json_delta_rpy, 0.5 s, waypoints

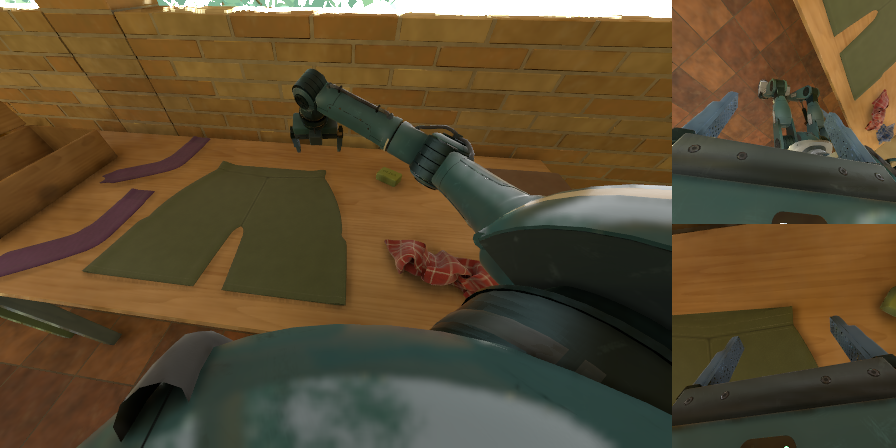R 661 -306 134, 41 -24 -88, -49 -87 1, 110. L 302 393 321, 9 -32 -94, 6 -94 33, 110. Base. Head -30 48. Camera 97 -39 480, 58 -34 -74, -50 -87 0

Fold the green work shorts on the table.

{"right": {"position": {"x": 0.1, "y": 0.0, "z": -0.4}}, "left": {"position": {"x": 99.9, "y": -153.0, "z": -67.7}, "rotation": {"roll": -3.9, "pitch": 3.5, "yaw": -13.5}}, "base": {"forward": 0.0, "left": 0.1, "turn_left": 0.0}}
